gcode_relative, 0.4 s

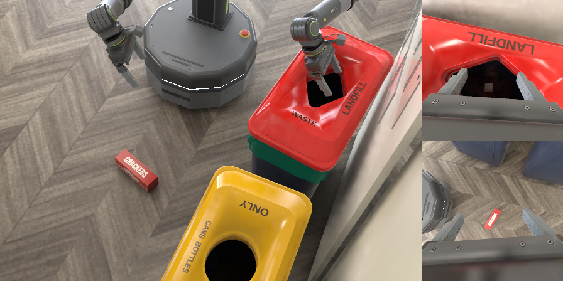R 618 72 693, -8 40 -91, 95 30 5, 110. L 393 634 678, 1 60 -80, 100 -2 0, 91. Camera 1461 661 1867, -50 -20 -84, -40 91 2

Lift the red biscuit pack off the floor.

T1 G91 G1 X0.9 Y-4.9 Z-10.2 A0.9 B0.4 C-1.0 S100.0
T2 G91 G1 X0.5 Y-2.7 Z12.3 A0.0 B0.0 C0.0 S100.1
